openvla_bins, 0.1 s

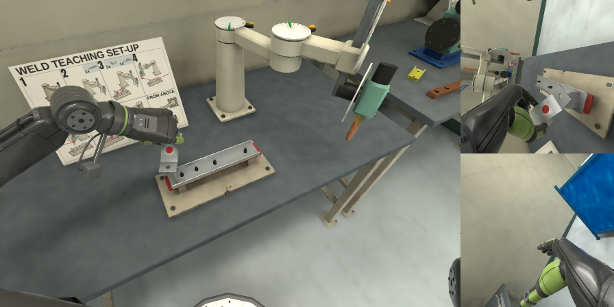R 516 -62 230, 71 -48 51, 70 47 -54, 96, tips 15 -12 123, 21 106 124, 4 106 125, -13 107 122, -28 104 102. L -153 -30 574, 1 14 99, -100 -1 1, 22, tips 16 -22 124, 15 -72 125, 6 -46 62, -10 -43 56, -22 -42 51. Base. Head 10 50. Camera 584, 0 -64 -77

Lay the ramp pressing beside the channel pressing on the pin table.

128 128 128 128 128 128 255 128 128 128 128 128 128 128 128 128 128 128 128 128 128 128 136 127 129 129 137 138 19 128 129 128 128 127 128 128 128 128 128 128 128 128 128 128 128 128 128 128 128
